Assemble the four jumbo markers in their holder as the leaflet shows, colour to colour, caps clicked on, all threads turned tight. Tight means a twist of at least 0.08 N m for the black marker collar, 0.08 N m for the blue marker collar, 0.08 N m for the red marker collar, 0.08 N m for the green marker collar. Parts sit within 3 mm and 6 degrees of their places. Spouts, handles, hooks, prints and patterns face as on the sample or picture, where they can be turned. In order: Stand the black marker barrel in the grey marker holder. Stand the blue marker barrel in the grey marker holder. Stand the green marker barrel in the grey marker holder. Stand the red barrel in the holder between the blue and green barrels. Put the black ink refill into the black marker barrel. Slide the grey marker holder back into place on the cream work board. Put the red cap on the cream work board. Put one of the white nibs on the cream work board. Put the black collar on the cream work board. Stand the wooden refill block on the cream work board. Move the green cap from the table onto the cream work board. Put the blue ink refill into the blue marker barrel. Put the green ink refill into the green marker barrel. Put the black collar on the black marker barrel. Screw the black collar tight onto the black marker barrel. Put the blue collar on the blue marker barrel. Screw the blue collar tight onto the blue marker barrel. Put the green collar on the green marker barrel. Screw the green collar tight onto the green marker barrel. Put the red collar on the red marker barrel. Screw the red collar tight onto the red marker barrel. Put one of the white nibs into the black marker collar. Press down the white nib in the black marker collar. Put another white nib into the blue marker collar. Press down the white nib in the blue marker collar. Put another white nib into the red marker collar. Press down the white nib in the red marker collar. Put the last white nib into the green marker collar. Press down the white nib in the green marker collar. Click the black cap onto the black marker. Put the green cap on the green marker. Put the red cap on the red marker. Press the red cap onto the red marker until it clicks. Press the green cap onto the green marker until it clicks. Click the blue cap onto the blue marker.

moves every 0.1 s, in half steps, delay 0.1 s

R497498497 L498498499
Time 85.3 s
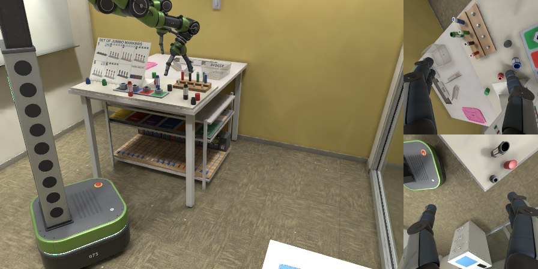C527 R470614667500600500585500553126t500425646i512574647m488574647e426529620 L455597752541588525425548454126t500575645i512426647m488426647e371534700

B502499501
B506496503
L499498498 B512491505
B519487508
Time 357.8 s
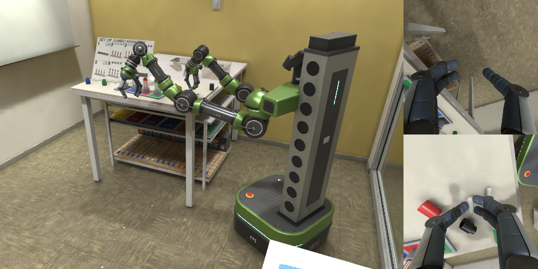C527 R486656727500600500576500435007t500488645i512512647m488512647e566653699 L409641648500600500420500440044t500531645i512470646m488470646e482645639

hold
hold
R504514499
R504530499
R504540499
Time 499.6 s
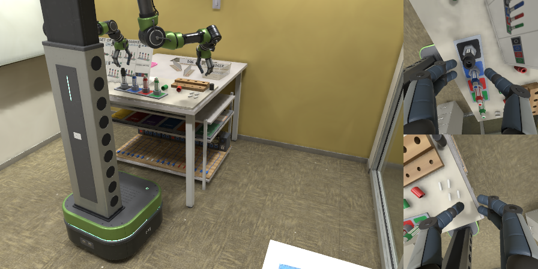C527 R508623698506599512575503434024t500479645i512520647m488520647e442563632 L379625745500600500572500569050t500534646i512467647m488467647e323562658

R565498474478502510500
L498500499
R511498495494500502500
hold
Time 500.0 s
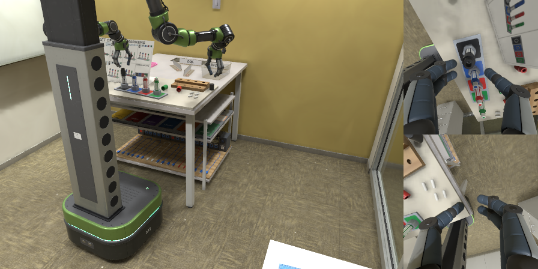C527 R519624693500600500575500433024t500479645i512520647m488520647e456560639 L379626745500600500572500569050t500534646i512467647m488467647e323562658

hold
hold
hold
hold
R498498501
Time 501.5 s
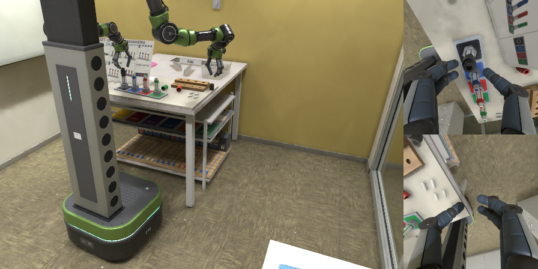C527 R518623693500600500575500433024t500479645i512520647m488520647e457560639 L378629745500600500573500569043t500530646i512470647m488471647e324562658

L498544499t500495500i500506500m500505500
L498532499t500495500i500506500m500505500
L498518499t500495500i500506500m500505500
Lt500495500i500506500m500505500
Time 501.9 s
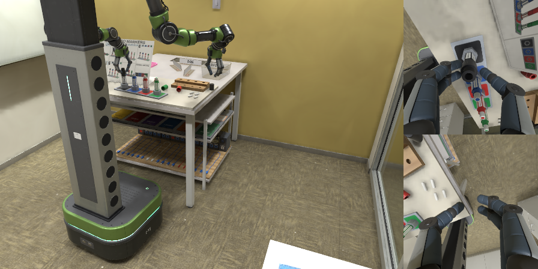C527 R518623694500600499575500433024t500479645i512520647m488520647e457560639 L378636745500600500573500569032t500525646i512477647m488476647e324562659

Lt500495500i500506500m500505500
Lt500495500i500506500m500505500
Lt500499500i500501500m500505500
L499498498500502500500t500497499i500503499m500502500
Lt500493497i500506497m500504498
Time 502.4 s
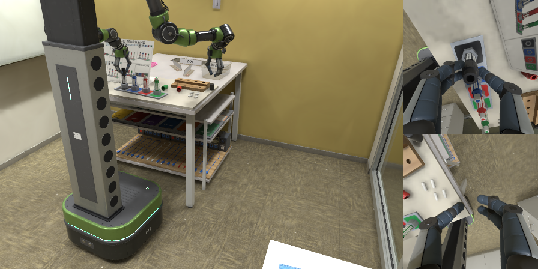C527 R518623693500600500575500433024t500479645i512520647m488520647e457560639 L378636745500600500573500569024t500522646i512481648m488481647e324562659

L499500498500506500500t500489496i500509497m500506497
L498500499500526500500t500491497i500507498m500505498
L498500499500550500500
L499500498500584500500i500507498
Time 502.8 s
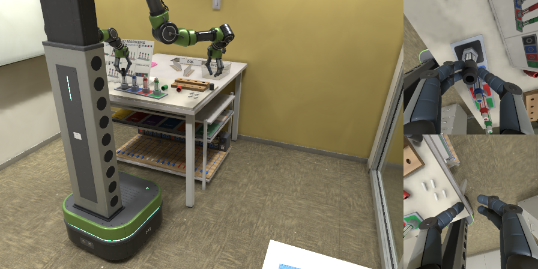C527 R518623694500600499575500433024t500479645i512520647m488520647e457560639 L378637745500600500578500563022t500520645i512481647m488481646e324562659

L499500498500610500500m500506498
L501498498499626498500
L501498498499634498500i500508497
L499500498499636498500t500491497m500507498
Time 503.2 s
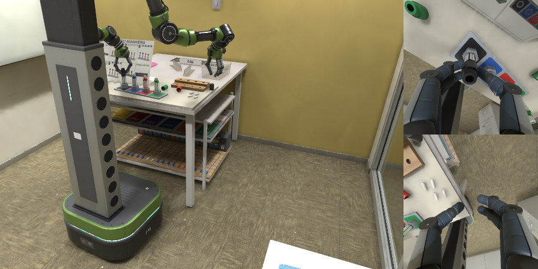C527 R518623693500600500575500433024t500479645i512520647m488520647e457560639 L378637744499600500600501508022t500520645i512481647m488481646e328563663

L499500498499638498500i500509497
L499500498498638499500t500490496i500509497m500508497
L497498497498634499500
L497498497498616501500t500490497
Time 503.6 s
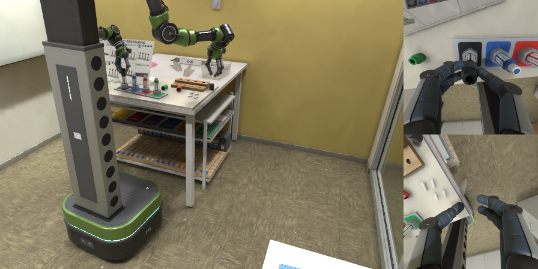C527 R518623694500600500575500433024t500479645i512520647m488520647e457560639 L378637744500600501577501436021t500519645i512481647m488481646e333564675

L497498497498594501500
L498498499498560501500
hold
hold
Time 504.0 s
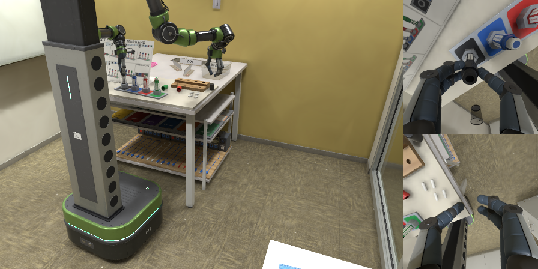C527 R518623694500600499575500433024t500479645i512520647m488520647e457560639 L378637744500600500536500407021t500520645i512481647m488481646e337564683

hold
L499500498
hold
Lt500495499i500505499m500504499
Lt500501500i500501500m500501500
L498500499500498500500t500502500i500498500m500498500
L498500499500494500500t500503500i500497500m500497500
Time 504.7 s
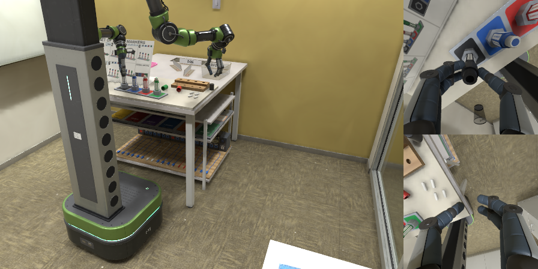C527 R518623694500600499575500433024t500479645i512520647m488520647e457560639 L378637744500600500534500406023t500520645i512481647m488481646e337564683

L499498498507480502500t500503500i500496500m500496500
L501498498519460509500t500503500i500496500m500496500
L503496495528432519500i500496500m500498500
L503496495532400526500t500502500m500498500
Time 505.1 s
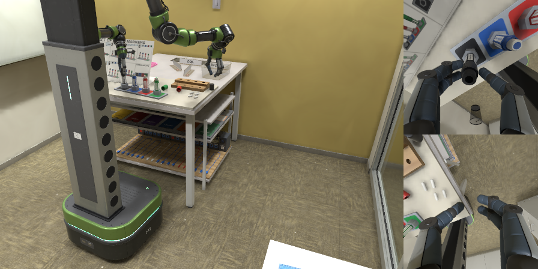C527 R518623694500600499575500433024t500479645i512520647m488520647e457560639 L378637744498600503543504410030t500524645i512477647m488477646e336564681

L503496497525376524500
L504496501514364515500
L503498503506360507500
L502500506502358501500
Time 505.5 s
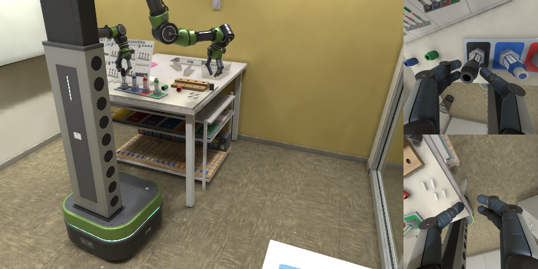C527 R518623693500600500575500433024t500479645i512520647m488520647e457560639 L378636744479597511585524453034t500526645i512475647m488475646e332564673

L502500506502358499500
L499498504501358498500
L499498502501370498500
L499498502501390498500
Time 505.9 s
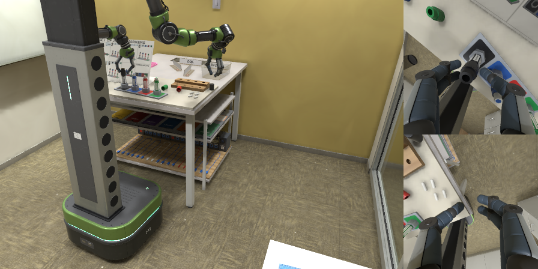C527 R519623694500600499575500433024t500479645i512520647m488520647e457560639 L378636745476597492592525529034t500526645i512475647m488475646e331564671

L499500502502422499500
L498500501502456499500
hold
hold
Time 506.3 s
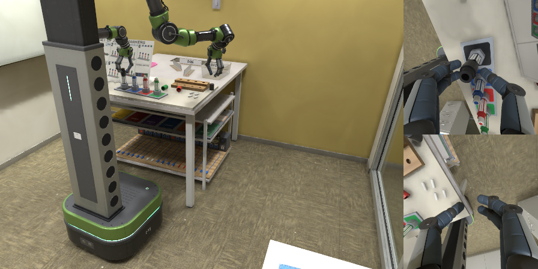C527 R518623693500600500575500433024t500479645i512520647m488520647e457560639 L379636745483597483567524571034t500526645i512475647m488475646e330564671

hold
hold
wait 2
Lt500495500i500506500m500504500
hold
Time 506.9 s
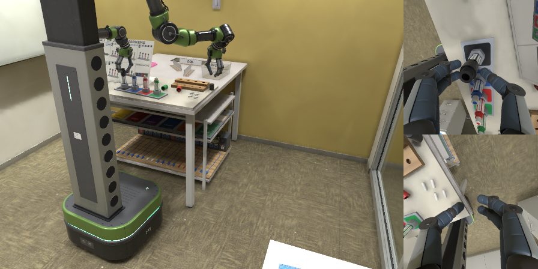C527 R518623694500600500575500433024t500479645i512520647m488520647e457560639 L378636745484597482565524572034t500526645i512475647m488475646e330564670

Lt500495500m500504500
L499498498500502500500t500495500i500506500m500504500
Lt500499500i500501499m500505500
L499498498500508500500i500502499m500501500
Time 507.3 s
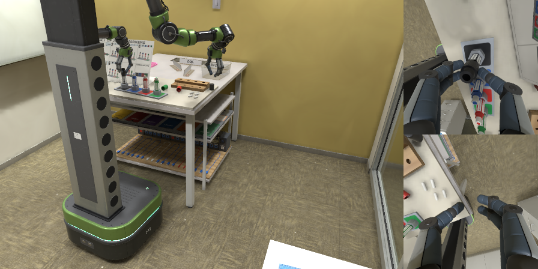C527 R518623694500600500575500433024t500479645i512520647m488520647e457560639 L379636745483597482565524572025t500521646i512480647m488479647e330564670

L499500498500526500500t500495498i500505498m500503499
L499500498500550500500t500490497i500508498m500505498
L501500496500584500500t500488495i500510497m500507497
L500500494498612501500t500489496
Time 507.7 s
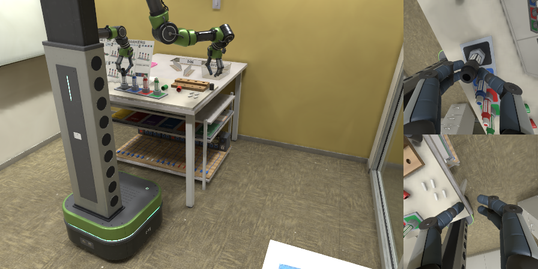C527 R518623694500600499575500433024t500479645i512520647m488520647e457560639 L379636745480597485576524560023t500520645i512480647m488480646e330564670

L500498494499630498500i500510497m500507498
L500498494499636498500m500508498
L500498492499638498500
L498500492499640498500
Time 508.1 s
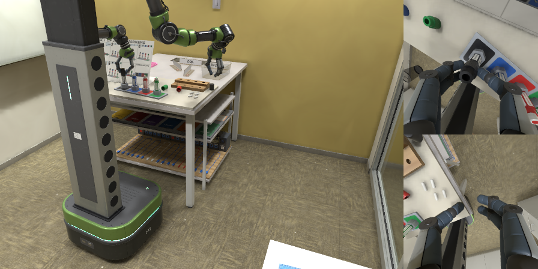C527 R519623694500600499575500433024t500479645i512520647m488520647e457560639 L379636744475597501597525495022t500519645i512480647m488480646e331564671

L496500493499640498500
L495500495500640500500
L495500495500638500500
L495500497498638501500
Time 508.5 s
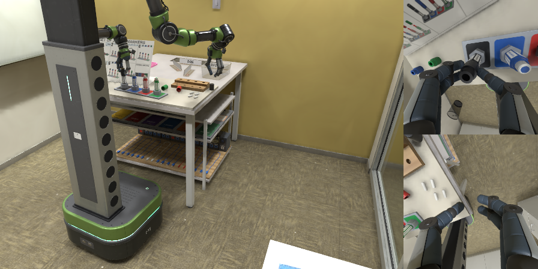C527 R518623693500600500575500433024t500479645i512520647m488520647e457560639 L378637744484597519564525428022t500519645i512480647m488480646e332564673

L493500498498638501500
L493500498498640501500
L491500498500640500500
L492500500500640500500
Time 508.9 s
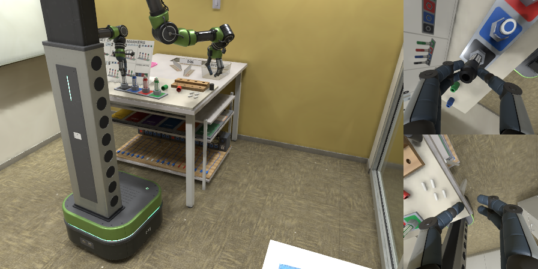C527 R518623694500600500575500433024t500479645i512520647m488520647e457560639 L378637744502597525494525403022t500519645i512480647m488480646e333564674

L494500502500638500500
L495500504501638502500
L495500504501640502500
L495500504501640502500
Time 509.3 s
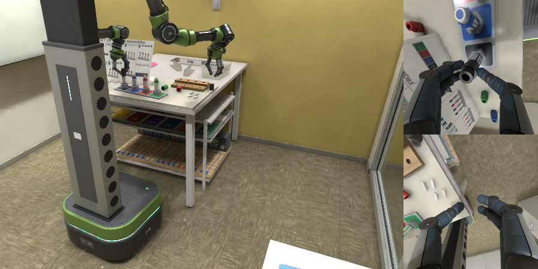C527 R518623693500600500575500433024t500479645i512520647m488520647e457560639 L377637744519597516427525436022t500519645i512480647m488480646e333564675

L497500503500640500500
L497500505500640500500
L499500504501640502500
L499500504501640502500
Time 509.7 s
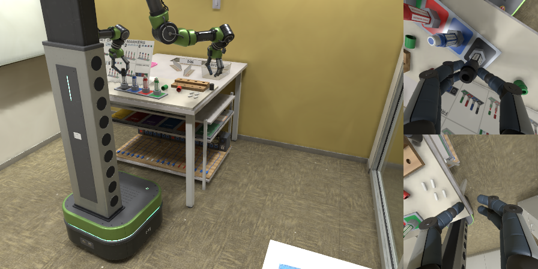C527 R518623694500600499575500433024t500479645i512520647m488520647e457560639 L377637745525597498403525507022t500519645i512480647m488480646e332564674

L501500504501640502500
L501500502500638500500
L502500501502638499500
L502500501502638499500
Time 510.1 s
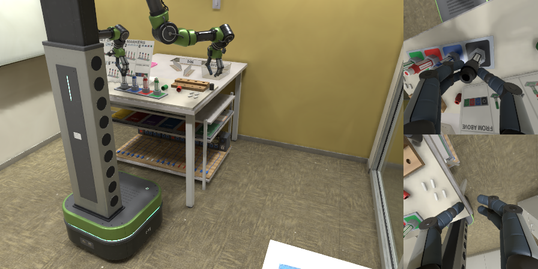C527 R518623694500600499575500433024t500479645i512520647m488520647e457560639 L377637745516597481437525573022t500519645i512480647m488480646e332564673

L504500501502640499500
L504500501502636499500
L502500499502618499500
L502500499502594499500
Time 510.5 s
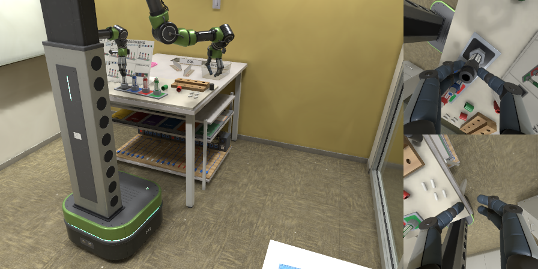C527 R518623694500600500575500433024t500479645i512520647m488520647e457560639 L378637745498597475507525597022t500519645i512480647m488480646e331564671

L500500500502560499500
hold
hold
hold
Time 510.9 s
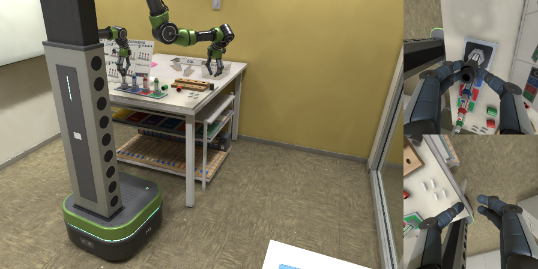C527 R518623693500600500575500433024t500479645i512520647m488520647e457560639 L378637745490597478539524589022t500519645i512480647m488480646e330564671

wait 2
Lt500495499i500505499m500504499
L498500499498498501500t500501500i500501500m500501500
L498500499498496501500t500502500i500498500m500498500
L498500499500490500500t500503500i500497500m500497500
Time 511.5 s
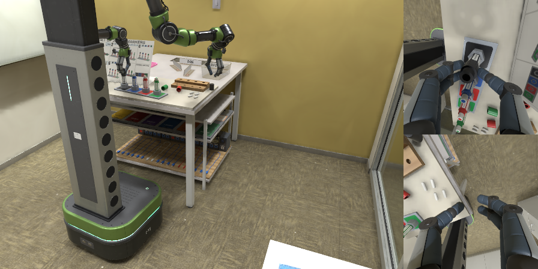C527 R518623693500600500575500433024t500479645i512520647m488520647e457560639 L378637745490597478538524589024t500521645i512480647m488480647e330564671

L496498499499472498500t500503500i500496500m500496500
L496498499499448498500
L494498500500414500500t500502500i500497500
L491498498500388500500t500502500
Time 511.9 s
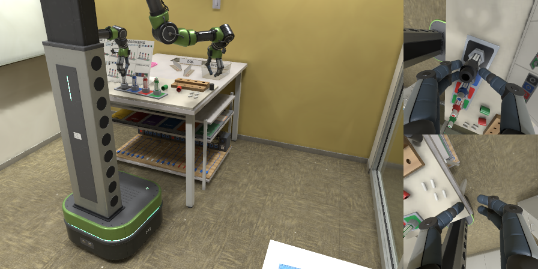C527 R518623694500600499575500433024t500479645i512520647m488520647e457560639 L378637745495597476522525595031t500524645i512476647m488476647e330564671

L491498498500372500500
L493500498500364500500t500502500
L493500498501362502500
L495500497501360502500
